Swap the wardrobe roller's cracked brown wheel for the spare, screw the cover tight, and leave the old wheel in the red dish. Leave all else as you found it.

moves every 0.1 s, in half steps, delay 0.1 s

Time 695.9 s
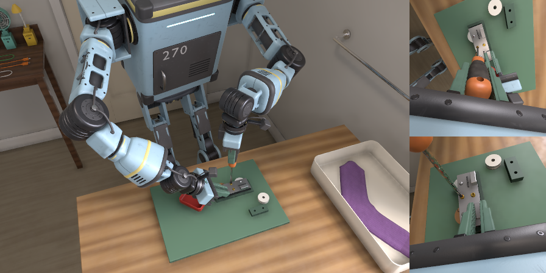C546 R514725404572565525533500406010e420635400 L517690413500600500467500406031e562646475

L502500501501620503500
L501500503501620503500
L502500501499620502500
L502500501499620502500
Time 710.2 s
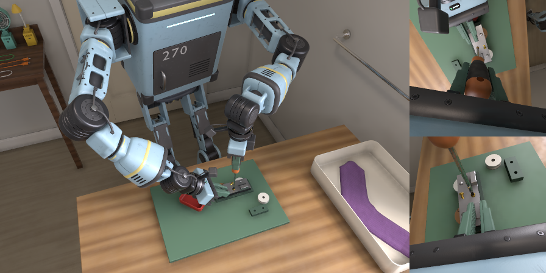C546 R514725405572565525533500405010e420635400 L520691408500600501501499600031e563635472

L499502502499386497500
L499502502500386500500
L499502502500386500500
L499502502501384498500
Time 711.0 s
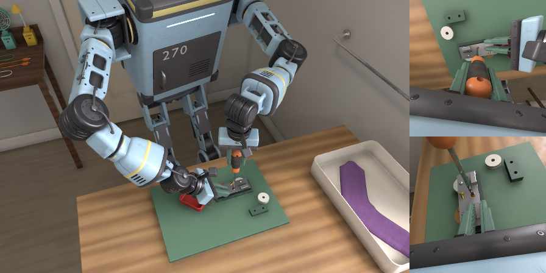C546 R514725404572565525533500405010e420635400 L520691408500600500401500484031e562640473

L498502499501380498500
L500502500501378498500
L500502500501380498500
L500500500501380498500
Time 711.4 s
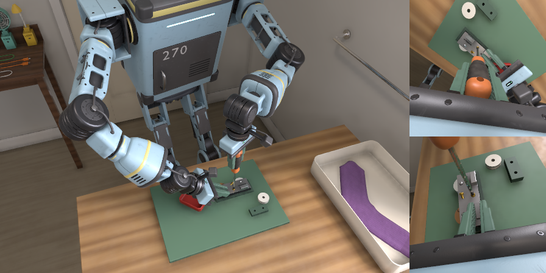C546 R514725404572565525533500405010e420635400 L520691408500600500451500413031e560643473

L500500500501380498500
L500498500501406498500e488518502
L500494500500454500500
L500492500500514500500
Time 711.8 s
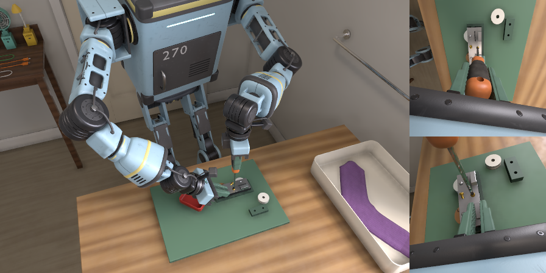C546 R514725404572565525533500405010e420635400 L520691408500600500513500401031e559647474

L500494500502574501500
L499498502501608503500
L499500502499618502500
L501500503499620502500
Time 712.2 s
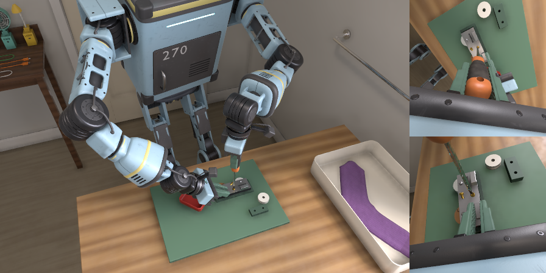C546 R514725404572565525533500405010e420635400 L519690408500600501457501410031e560644473

L502500501499620502500
L502500501499620502500
L502500501499620502500
L503500499501620503500
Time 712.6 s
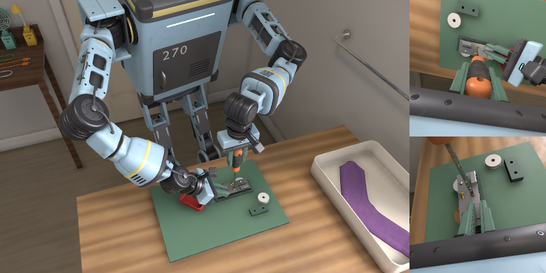C546 R514725404572565525533500405010e420635400 L520690408500600500403500477031e562640473

L503500499501620503500
L501498498499618502500
L500500500499616502500
L500500500499616502500
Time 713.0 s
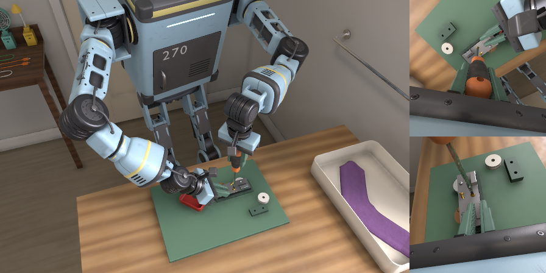C546 R514725404572565525533500405010e420635400 L520690408500600500428500569031e563636472

L503500499499616502500
L501500498499614502500
L501500498502614501500
L501498498500614500500
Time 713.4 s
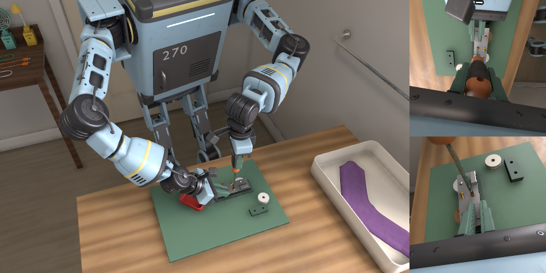C546 R514725404572565525533500405010e420635400 L520690408500600501505499600031e563634472

L498498499499614502500
L498500499501614503500
L499500497501616503500
L499500497499616502500
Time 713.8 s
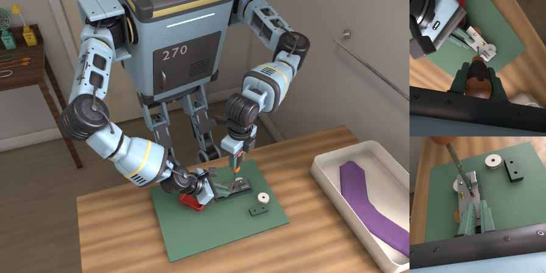C546 R514725404572565525533500405010e420635400 L520690408500600501579500562031e563632472

L498500499499616502500
L499500502500610500500
L500504500500560500500
L500508500500508500500
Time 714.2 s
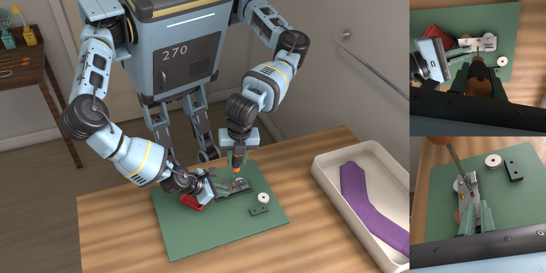C546 R514725404572565525533500405010e420635400 L520690408500600500600500498031e563631471

hold
hold
hold
L500502500500450500500
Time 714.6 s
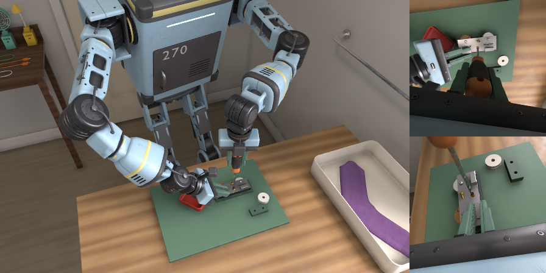C546 R514725404572565525533500405010e420635400 L520691408500600501600500500031e563631471

L502502501500400500500e501516503
L502502501500382500500
L501502503500382500500
L501502503501382498500
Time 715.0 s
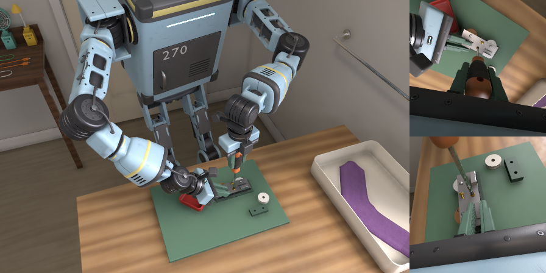C546 R514725405572565525533500405010e420635400 L520691408500600500570500571031e563634472

L499502502501382498500
L499502502501380498500
L501502503500380500500
L501502503498382499500
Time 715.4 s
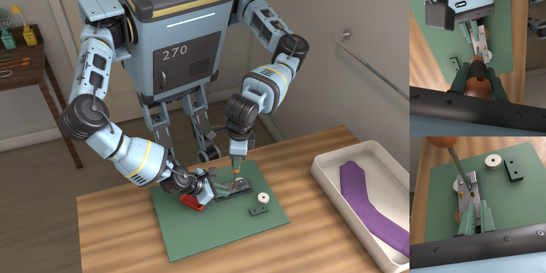C546 R514725405572565525533500405010e420635400 L520691408500600501500499600031e563635472

L499502502501382498500
L499502502501380498500
L499502502501382498500
L499502502501382498500e497520503
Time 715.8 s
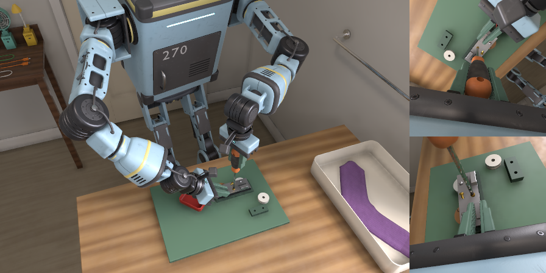C546 R514725404572565525533500405010e420635400 L520691409500600500417500555031e563637473

L498502499501382498500
L498502499501382498500
L498502499501382498500
L498502499501382498500
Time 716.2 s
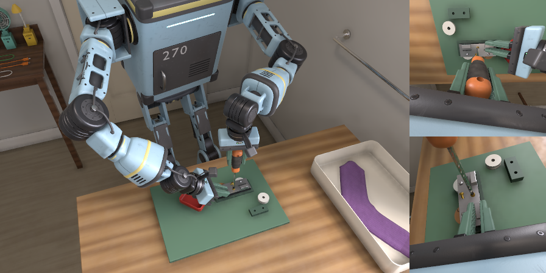C546 R514725404572565525533500405010e420635400 L520691409500600501402500482031e562640473

L498502499499382497500
L500502500501382498500
L500502500500380500500
L500502500500382500500e489524504
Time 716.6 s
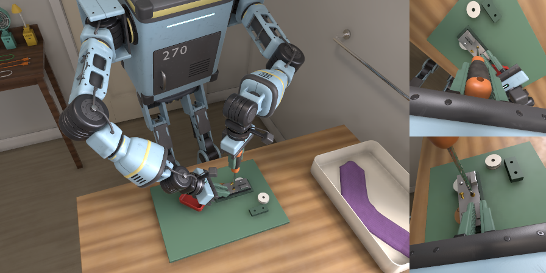C546 R514725404572565525533500405010e420635400 L520691408500600500462500408031e561644473

L500500500501390498500
L500496500501432498500
L500494500500482500500
L500494500502546501500
